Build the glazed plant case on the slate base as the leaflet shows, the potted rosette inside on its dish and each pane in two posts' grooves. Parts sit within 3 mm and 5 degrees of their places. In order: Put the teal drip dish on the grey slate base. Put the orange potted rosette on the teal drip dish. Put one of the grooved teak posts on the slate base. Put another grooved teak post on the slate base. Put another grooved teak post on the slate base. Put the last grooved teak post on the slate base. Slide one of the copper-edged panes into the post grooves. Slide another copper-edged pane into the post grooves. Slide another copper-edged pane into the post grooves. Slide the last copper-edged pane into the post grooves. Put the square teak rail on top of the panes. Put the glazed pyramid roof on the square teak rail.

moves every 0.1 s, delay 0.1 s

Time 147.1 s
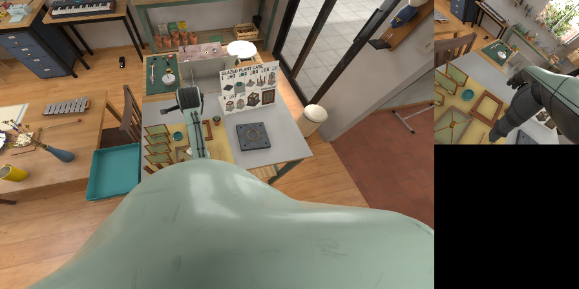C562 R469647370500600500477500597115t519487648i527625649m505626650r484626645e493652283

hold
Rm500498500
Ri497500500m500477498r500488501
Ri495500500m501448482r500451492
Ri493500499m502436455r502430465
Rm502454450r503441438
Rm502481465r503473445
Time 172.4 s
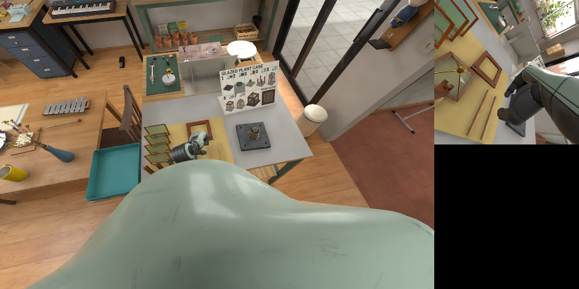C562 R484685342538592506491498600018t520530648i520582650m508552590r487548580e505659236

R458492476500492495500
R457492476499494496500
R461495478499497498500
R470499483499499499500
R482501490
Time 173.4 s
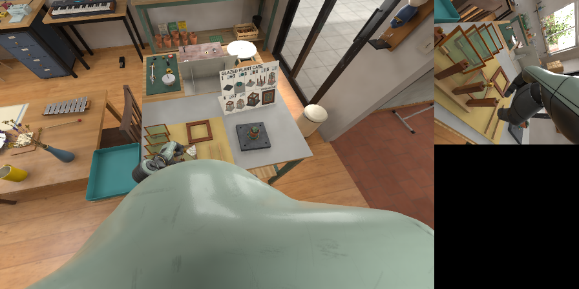C562 R457680327546588511480499598018t520530648i520582650m508552590r487548580e504659242

R499517500500499501500
R500521500
R501520500
R501517500
R500513500
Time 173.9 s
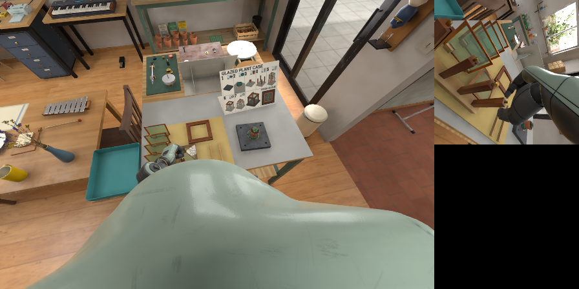C562 R457689327545588511479499598018t520530648i520582650m508552590r487548580e506659240

R499507500
R500502500
hold
Rt500501500
Rt500504500i500497500
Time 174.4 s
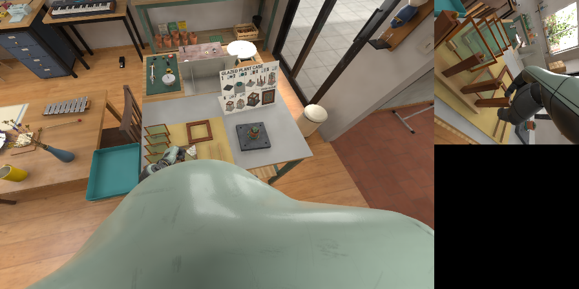C562 R457692327545589511479498598018t520530648i520582650m508552590r487548580e507659240

hold
Rt500504500
Rt500503500i500497500
Rt500503500
Rt500503500i500497500
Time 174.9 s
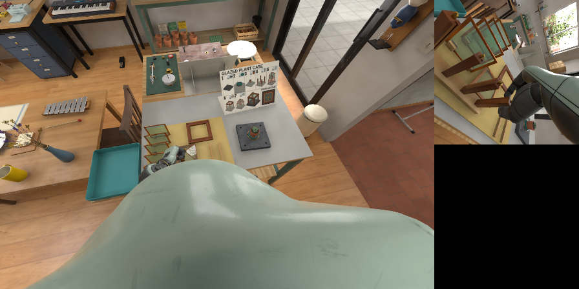C562 R457692327545589511479498598011t520535648i521579650m508552590r487548580e507659240

Rt499503500i500497500
Rt499503500i500497500
Rt500503500i501497500
Rt500503500i500497500
Rt500503500i500497500
Rt500501500i500499500r500500499
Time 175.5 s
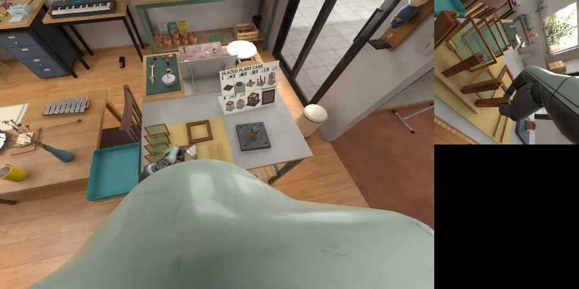C562 R457692327545589511479498598004t519540649i521574650m508552590r487548580e507659240

Rt501505498i501495498m500500497r500500497
Rt501507498i501493498m500499496r500500496
Ri501494498r500500496
R500499500t501507498i501493498m500500496r500500496
R500497500m500500496r500500497
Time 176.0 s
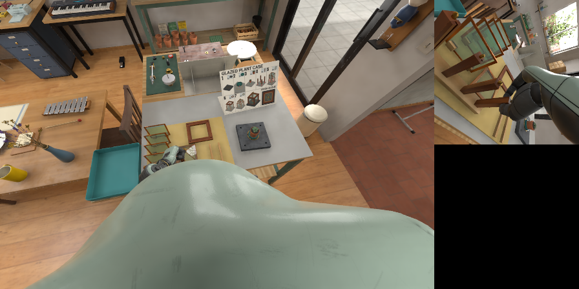C562 R457692327545589511479498598002t519541648i521573650m508551586r487549575e507659240

R500493500m500500496r500500497
R500489500m500500496r500501497
R500486500
R500485500m500500496r500501497
R500486500
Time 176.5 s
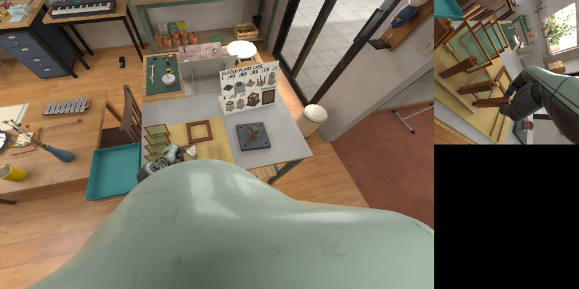C562 R457687327545589511479498598002t519541648i521573649m508552580r487550571e506659240

R500491500m500501497r500501497
hold
hold
Rm500501499r500501499
R502499501
R513495508
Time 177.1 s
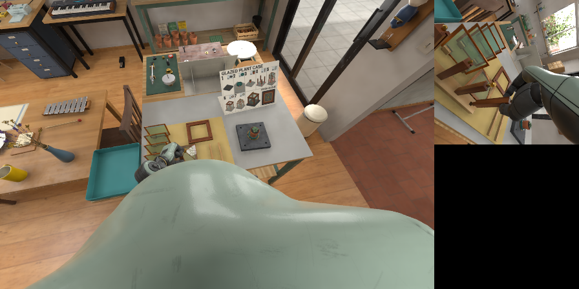C562 R457684327545589511479498598003t519541648i521573649m508553576r487551567e505659241

R526491516
R535491520500497500500
R539494521501494500500
R539497519501493499500
R536498517501493499500
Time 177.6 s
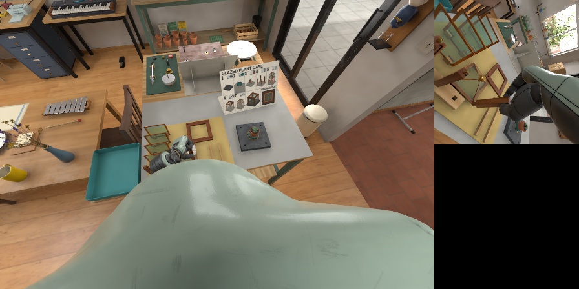C562 R471680335544589513475499597003t520541648i521573649m508554576r487551567e507659237

R534498516501492500500
R534499515501491500500
R534499514501491500500
R532499514501491500500
R532500513501491499500
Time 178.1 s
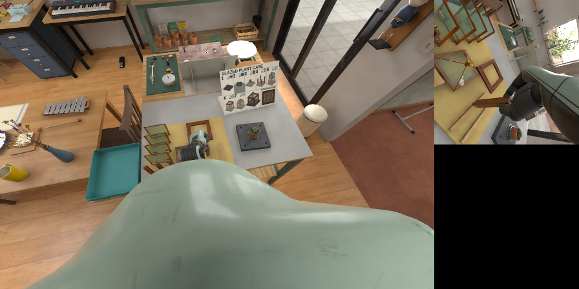C562 R490680344542589520460499592003t520541648i521573649m508554576r487551567e505658230

R532500512501491499500
R532500512501491500500
R534500512501490500500
R535500512500489499500
R536500512500488499500
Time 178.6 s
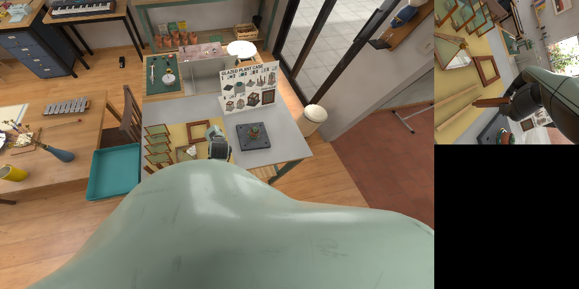C562 R510680352536589529442497581003t520541648i521573649m508554576r487551567e499659236

R539501512500487500500
R542501512500486500500
R544501513500485499500
R545501513500484499500
R544501511499483500500
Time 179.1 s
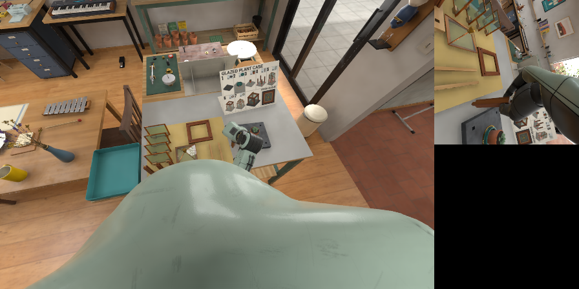C562 R530680359529588538424497565003t520541648i521573649m508554576r487551567e503659250

R544501510499483500500
R544501510499483500500
R543502510499483500500
R542502509499483500500
R541502508500483499500
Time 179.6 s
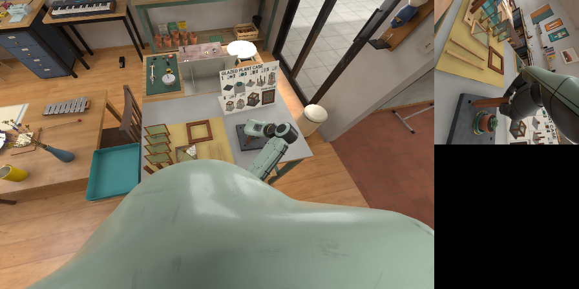C562 R553681365514588545407497536003t520541648i521573649m508554576r487551567e522654270

R539502506500483499500
R536503505499484500500
R532503505499486500500
R529503504499487499500
R527503503499488499500
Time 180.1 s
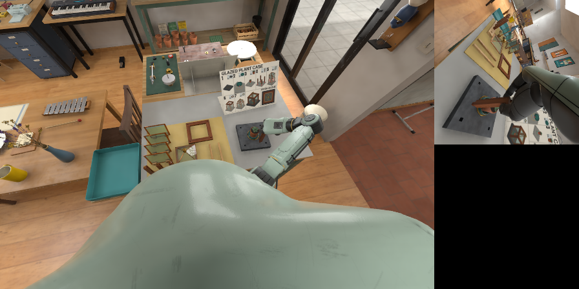C562 R574683368499588547400496505003t520541648i521573649m508554576r487551567e543640286

R524505503500490499500
R519507502500492500500
R510505500
R503501500499499499500
hold
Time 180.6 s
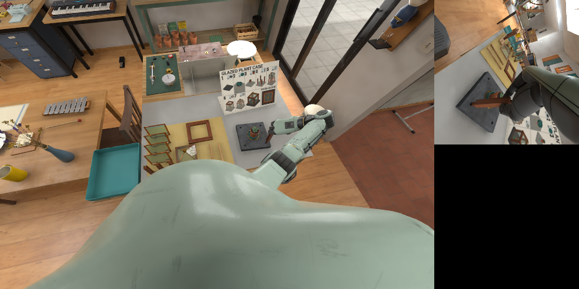C562 R584686370491588546401496488003t520541648i521573649m508554576r487551567e556627294

R499499500
hold
hold
R500500500500501501500
R499500500
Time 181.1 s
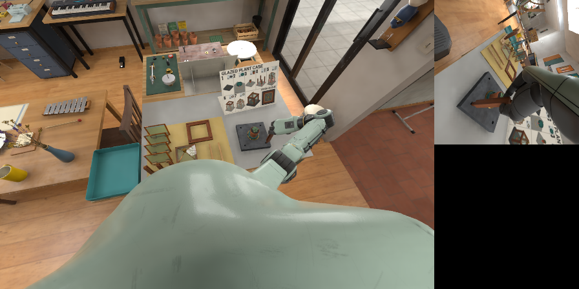C562 R585686370491589546401497487003t520541648i521573649m508554576r487551567e556627295

R499502500
R499504500
R500505500
R500504501
R499503501
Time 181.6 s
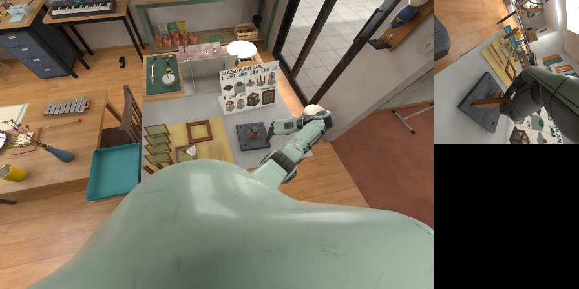C562 R584687370491588546401496488003t520541648i521573649m508554576r487551567e556627295

R498503501
R499504500
R500504499
R501502499
hold
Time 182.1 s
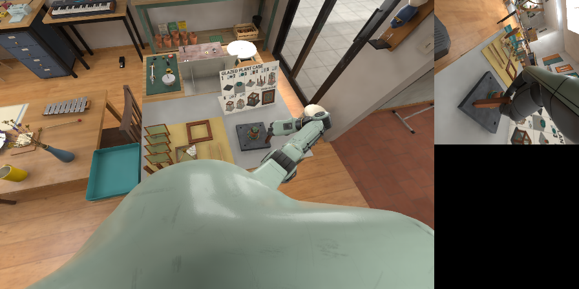C562 R584689370491589546401496488003t520541648i521573649m508554576r487551567e556626295

hold
hold
R500504500
R500507500
R500508500
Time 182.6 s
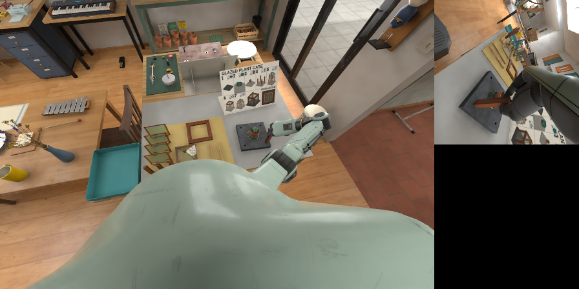C562 R584691370491589546401496488003t520541648i521573649m508554576r487551567e557626295

R500506500
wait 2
Rt501505499i501495499
Rt500502500i500498500
R500501500500500501500t500499500i500501500
hold
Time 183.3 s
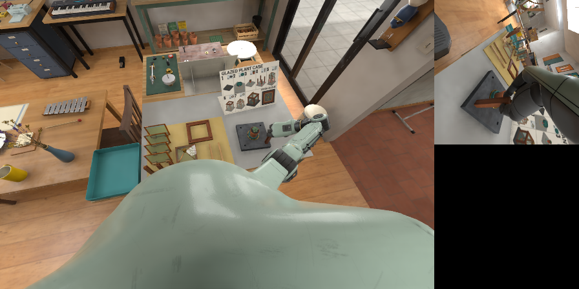C562 R584693370491588546401496488004t519541648i521574650m508554576r487551567e557626295

Rt500499500
Rt500499500i500501500
Rt500497500i499503500
Rt500494500i499506500m500499503r500499504
Rt500494500m500500505r500498506
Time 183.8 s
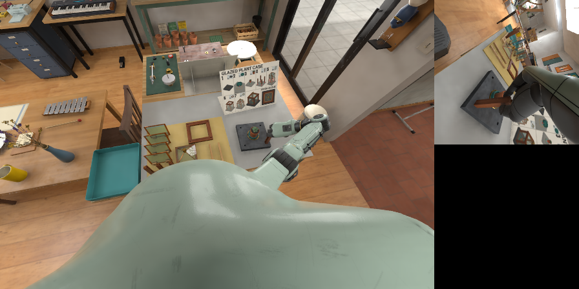C562 R584693370490588546401495488008t519537648i521577650m508554576r487551567e557625296

Ri500502500m500497507r500499506
Rm500499508r500499507
Rt501499500i500500501m500501505r500499506
Rm499501505r500499505
hold
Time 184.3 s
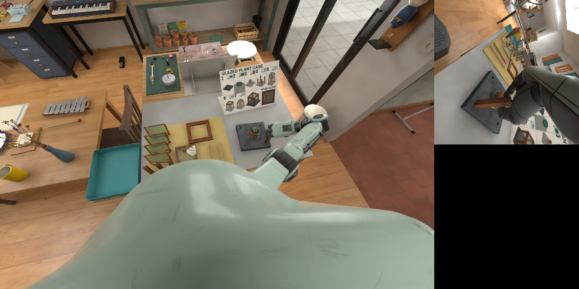C562 R584693370490588546401495488015t519532648i520581650m508553586r487549578e557625296

Ri500500499m500500503
R500497500r500500501
R500482500
R498468500500501500500t500498500i499501500
R489472498500504500500
